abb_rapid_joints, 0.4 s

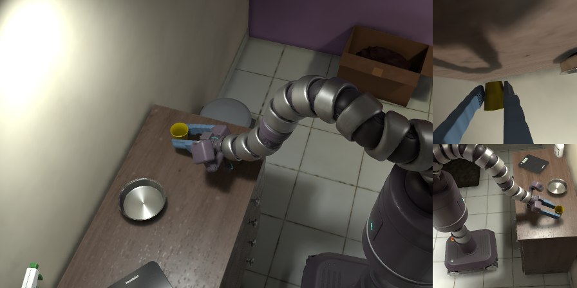R joints -14 25 25 23 -16 -17 -9, 781 -164 61, 86 -23 -46, 26 96 0, 51. Torso joints 282. Camera 405 745 1409, 15 -56 -81, -97 -22 -2
MoveAbsJ [-13.6,25.2,25.1,22.5,-16.4,-16.8,-9.0], vmax, fine, tool0;
g_MoveTo 51.1;
Set_torso [282.1];

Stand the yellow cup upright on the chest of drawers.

MoveAbsJ [-14.0,24.7,25.2,23.3,-15.5,-17.3,-10.9], vmax, fine, tool0;
g_MoveTo 49.5;
